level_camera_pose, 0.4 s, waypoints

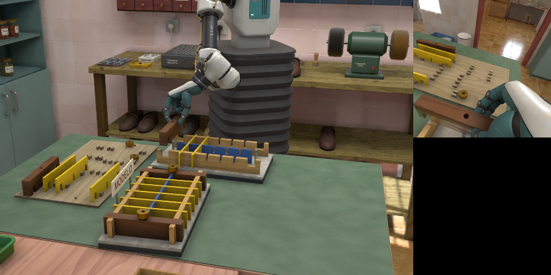R -99 509 1584, -13 90 -41, -96 -1 29, 18, tips 15 31 124, 24 64 125, 6 64 126, -10 38 58, -22 41 51. Base. Camera 640, 0 34 94, 100 0 0
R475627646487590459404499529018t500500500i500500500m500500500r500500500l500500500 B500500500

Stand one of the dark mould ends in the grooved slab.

R475630646486589456405500530003t503525491i498488496m499487495l501500501
